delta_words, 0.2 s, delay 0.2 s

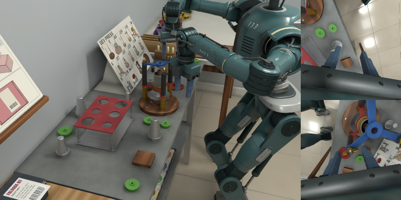R 97 598 1343, 0 100 -1, -97 -1 -22, 52. L 126 606 1046, 0 100 0, 62 0 -79, 50. Base. Camera 828, 0 53 85, 100 -1 0

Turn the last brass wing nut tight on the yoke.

R right 1 down 2 near 3 tipaway 0 L right 0 B500500500
